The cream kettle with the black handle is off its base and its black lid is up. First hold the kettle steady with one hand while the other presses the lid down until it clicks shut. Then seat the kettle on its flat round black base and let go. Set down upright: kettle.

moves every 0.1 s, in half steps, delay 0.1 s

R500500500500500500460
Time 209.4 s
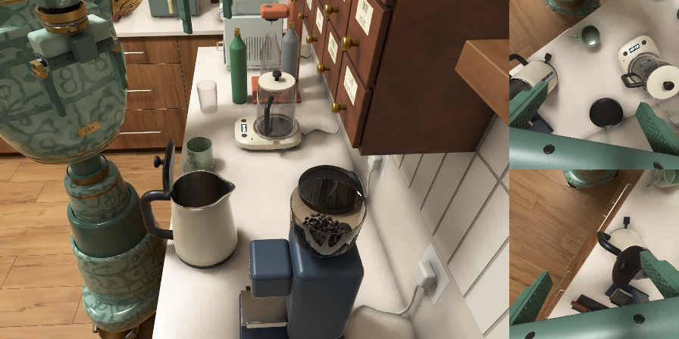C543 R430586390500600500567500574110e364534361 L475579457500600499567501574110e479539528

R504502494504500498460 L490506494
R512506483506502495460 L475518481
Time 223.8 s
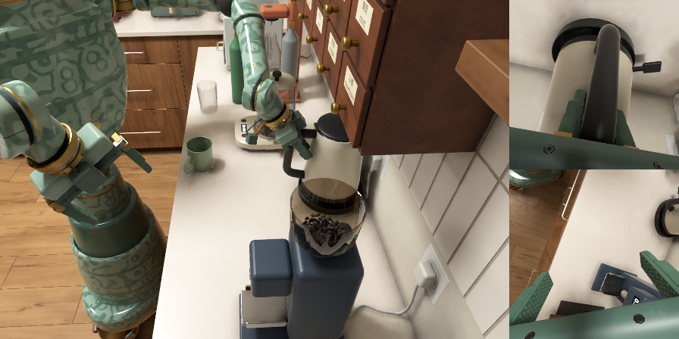C543 R446609354527591532569459559110e359563347 L536653430557582503494500600024e489576492

L498488501
L498486501
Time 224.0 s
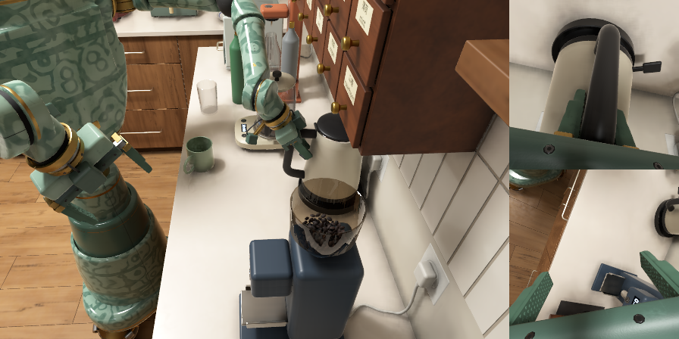C543 R446609354527591532569459559110e359563347 L536653430557582503494500600024e489576492

hold
hold
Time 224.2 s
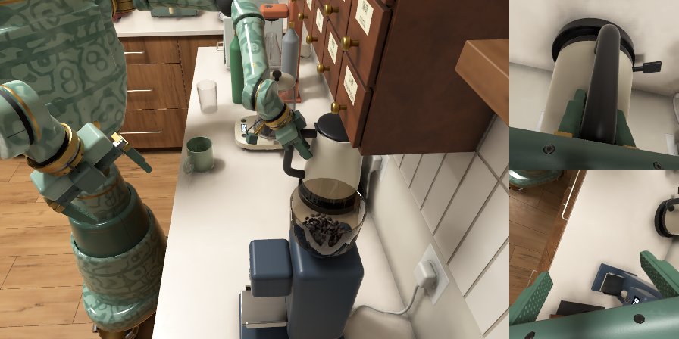C543 R446609354527591532569459559110e359563347 L537653430557582503494500600024e489576492

hold
hold
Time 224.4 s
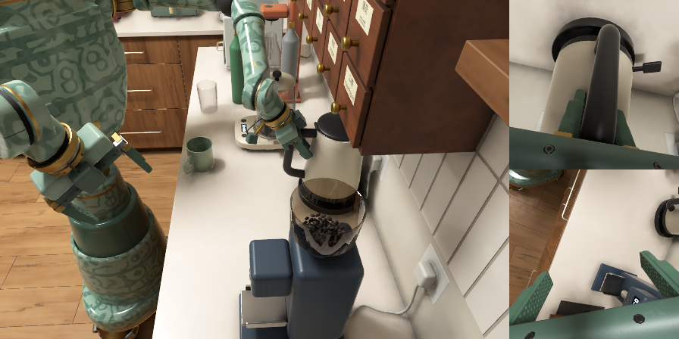C543 R446609354527591532569459559110e359563347 L537652430557582503494500600024e489575492

L498492496
L498496496
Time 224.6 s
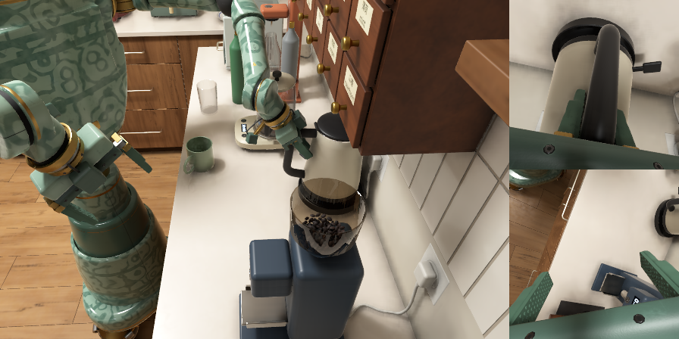C543 R446609354527591532569459559110e359563347 L537652430557582503494500600024e489575492

L497498495500502491500
L498498496
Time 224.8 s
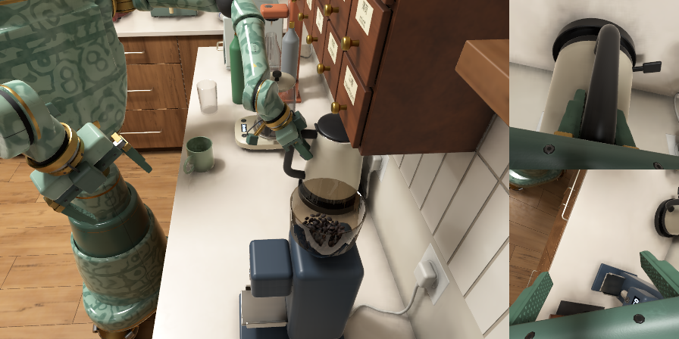C543 R446609354527591532569459559110e359563347 L537653430557582503494500600024e489576491

L497498499
L498500501
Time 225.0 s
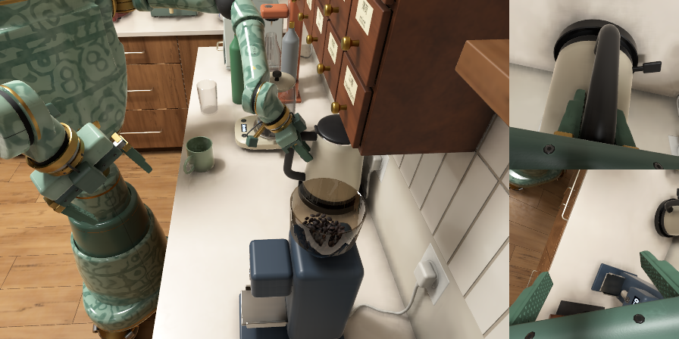C543 R446609354527591532569459559110e359563347 L537654429558582503495501600024e489577491

L497500499
L498500501
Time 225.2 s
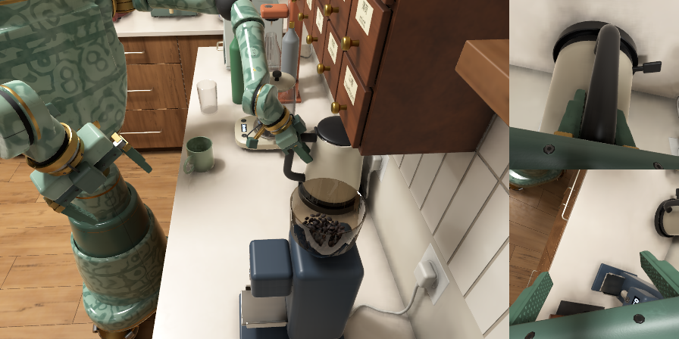C543 R446609354527591532569459559110e359563347 L537655429558582503494500600024e488578490

L496500502
L496502502
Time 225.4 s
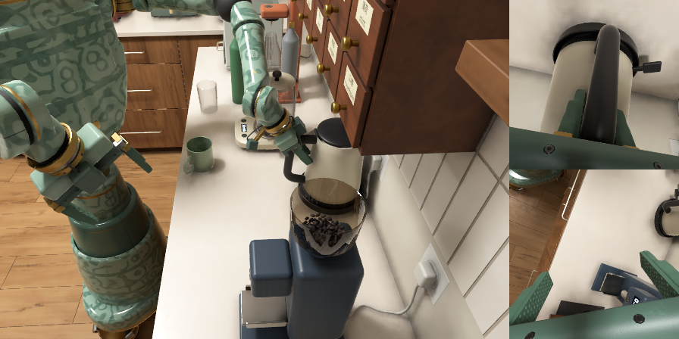C543 R446609354527591532569459559110e359563347 L537656429558581502495501600024e488578490

L496508502
L496492502
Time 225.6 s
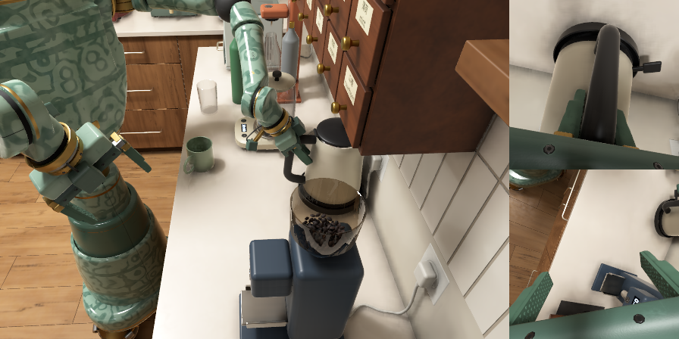C543 R446609354527591532569459559110e359563347 L537656429559581502494501600024e488578490

hold
L501492502500500496500
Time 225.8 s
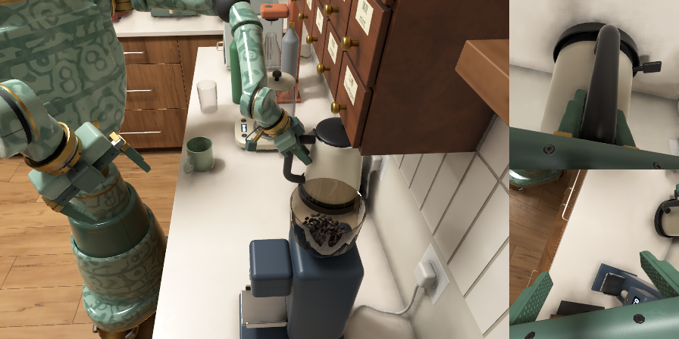C543 R446609354527591532569458559110e359563347 L536656429559581502494501600024e488578490

hold
hold
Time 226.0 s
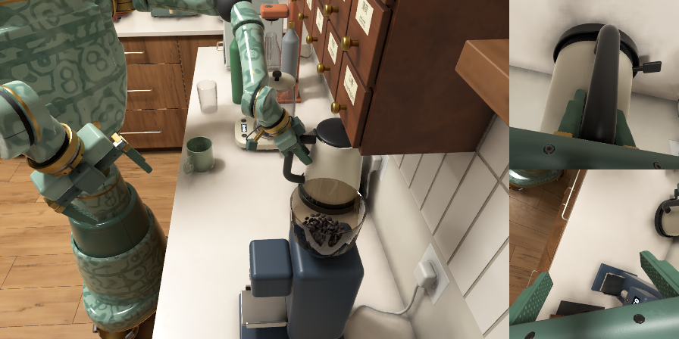C543 R446610354527591532569459559110e359563347 L537656429558581502495502600024e488578491

L500492500
L496490502
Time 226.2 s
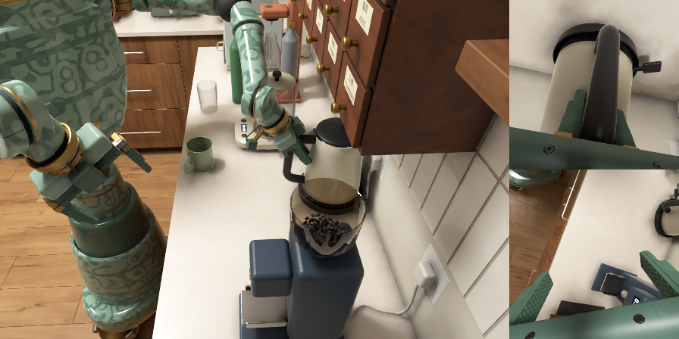C543 R446609354527591532569459559110e359563347 L536656429558581502494501600024e488578490

hold
hold
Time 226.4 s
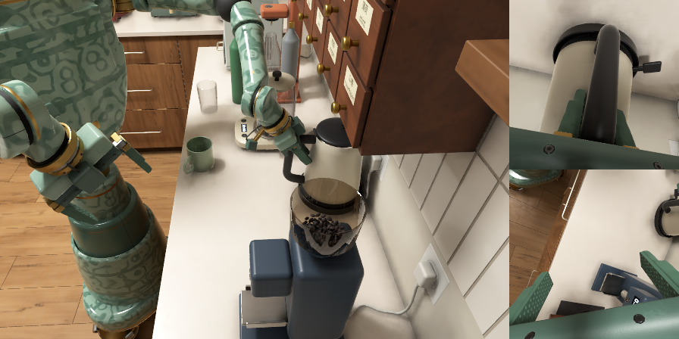C543 R446609354527591532569459559110e359563347 L536656429558581502494502600024e488578491

hold
L494490501
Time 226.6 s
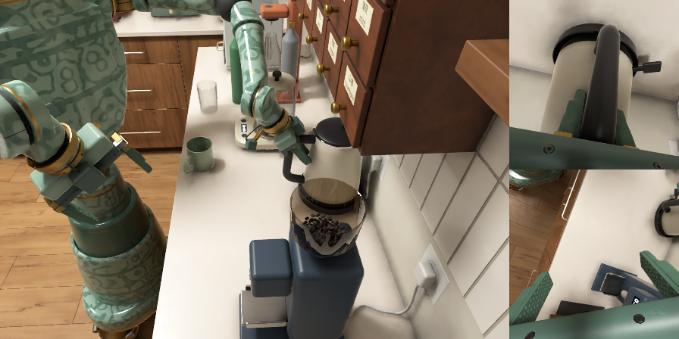C543 R446609354527591532569459559110e359563347 L536656429558581502494501600024e488578491

hold
hold
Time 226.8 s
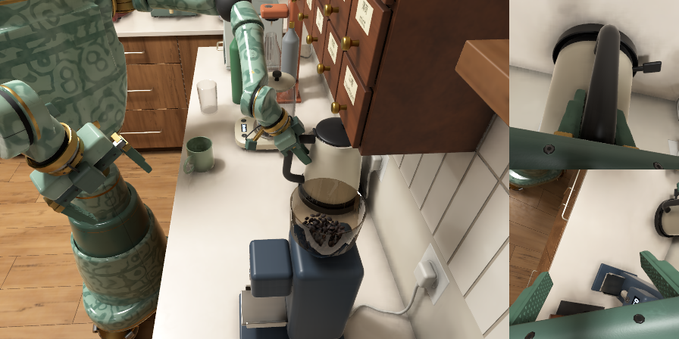C543 R446609354527591532569459559110e359563347 L536656429558581502494501600024e488578491

hold
hold
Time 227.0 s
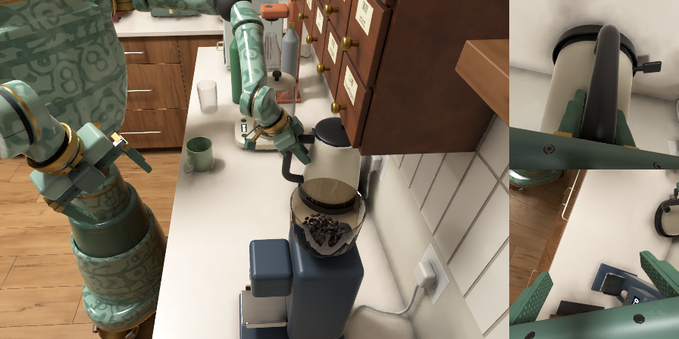C543 R446609354527591532569459559110e359563347 L536656429558581502494501600024e488578491

L501496502500500500526
hold
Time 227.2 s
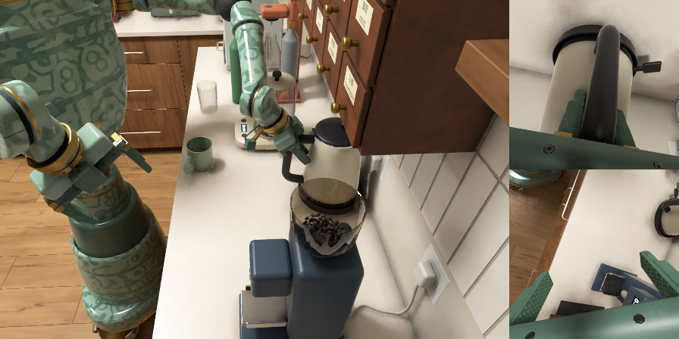C543 R446609354527591532569459559110e359563347 L536656429558581502494501600024e489578491

L496500502
hold
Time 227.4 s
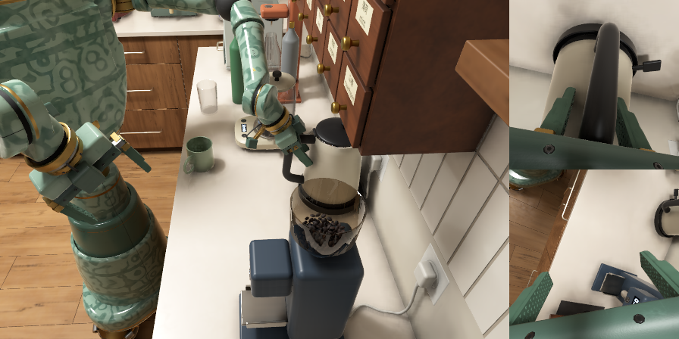C543 R446609354527591532569458559110e359563347 L536656429557582502494502600050e489578491

L493500499
L484494499503500501500
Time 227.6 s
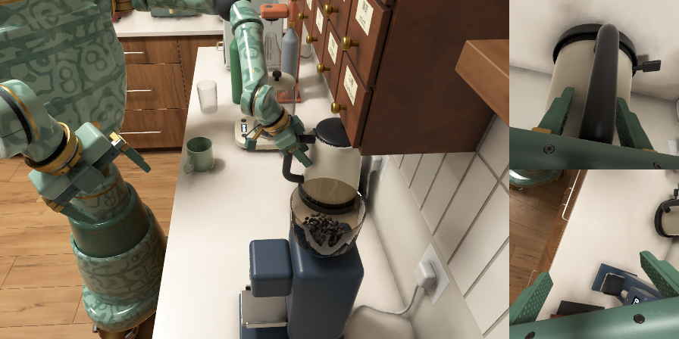C543 R446609354527591532569458559110e359563347 L536656429558581502494501600050e488578491

L466484499
L448476499
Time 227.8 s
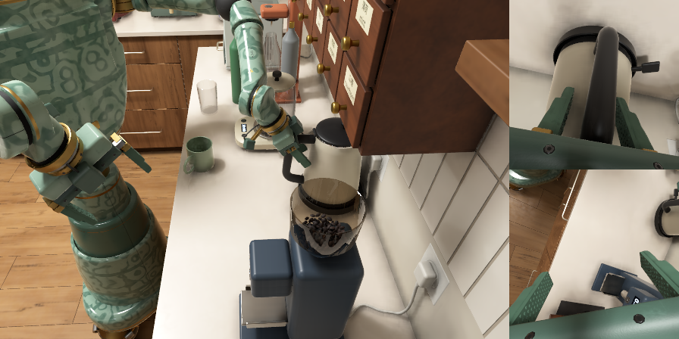C543 R446609354527591532569459559110e359563347 L535655429558582503494501600050e488578491

L435468499498500501540
L428464498498498501540
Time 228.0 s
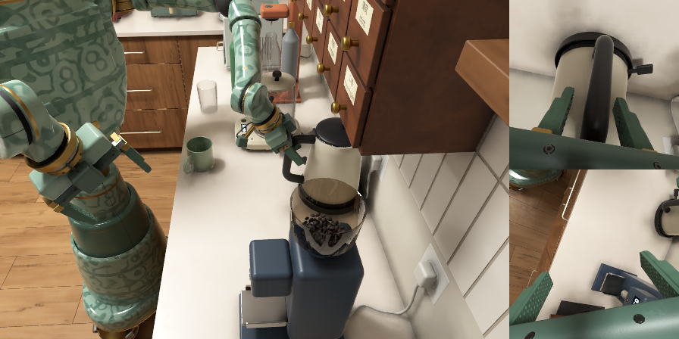C543 R446609354527591532569458559110e359563347 L531654429558582503495500600050e489575491

L424458499500498500540
L423454498500500500520
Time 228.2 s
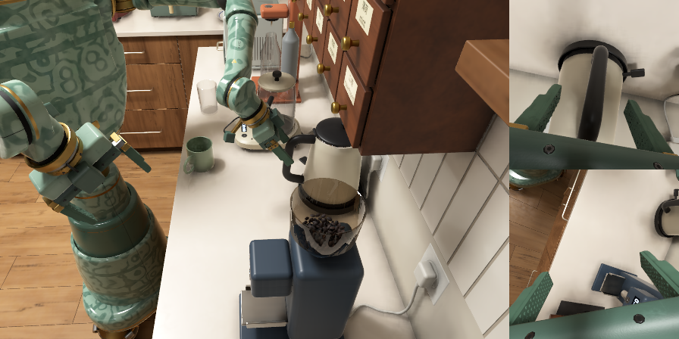C543 R446609354527591532569458559110e359563347 L521649428558582502494501600090e489572492

L432456498e494458487
L445462500e494464487
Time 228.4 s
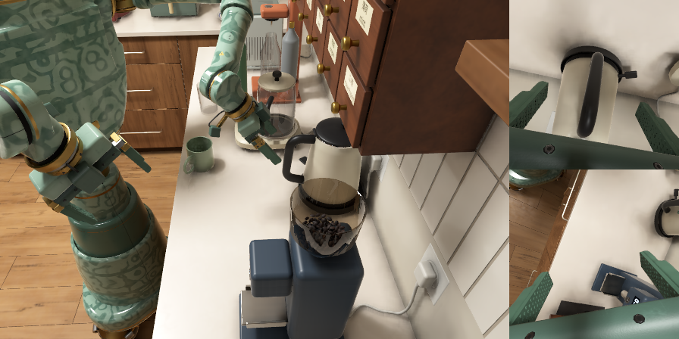C543 R446609354527591532569458559110e359563347 L513644428558582502495501600110e489569492

L462474501
hold
